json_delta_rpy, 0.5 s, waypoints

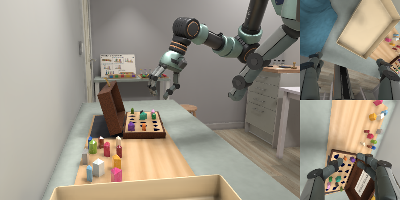R 388 -309 193, 37 1 -93, 90 26 36, 33, tips 0 -25 146, 12 24 147, -12 24 147. L 363 281 277, 0 -26 -97, 50 -84 22, 126, tips 0 75 145, 12 -74 147, -12 -74 147. Base. Camera 566 505 348, -17 -96 -21, -99 17 0

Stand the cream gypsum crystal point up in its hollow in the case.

{"right": {"position": {"x": 4.5, "y": 0.4, "z": -88.7}, "rotation": {"roll": 0.1, "pitch": 0.6, "yaw": 0.0}, "thumb": {"thumb_x": 0.0, "thumb_y": 0.2, "thumb_z": 0.0}, "index": {"index_x": 0.0, "index_y": 0.1, "index_z": -0.1}, "middle": {"middle_x": 0.0, "middle_y": -0.4, "middle_z": -0.1}}, "left": {"position": {"x": -0.1, "y": 0.6, "z": -87.5}}, "base": {"forward": 0.0, "left": -0.1, "turn_left": 0.0}}
